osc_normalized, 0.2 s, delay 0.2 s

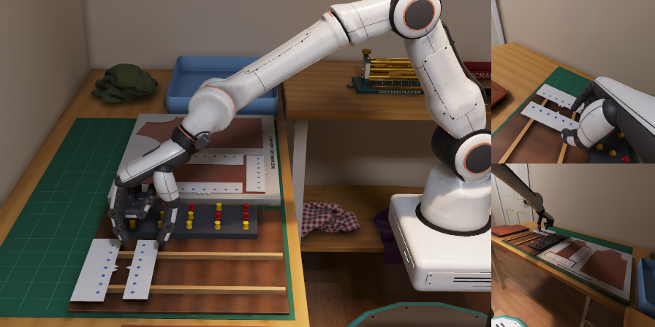R 739 205 70, 2 27 -96, 100 -1 2, 32, tips 21 30 177, 21 103 178, 9 62 105, -14 57 94, -30 56 85. Base. Camera 547 1293 785, -1 -89 -46, -100 0 1

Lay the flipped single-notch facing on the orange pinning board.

[0.002, 0.028, -0.031, -0.144, -0.002, 0.000, 0.54, 0.000, 0.000, 0.000, 0.000, 0.000, 0.000, 0.000, 0.000, 0.000, 0.000, 0.000, 0.000, 0.000, 0.000, 0.000, 0.000, 0.000, 0.000]
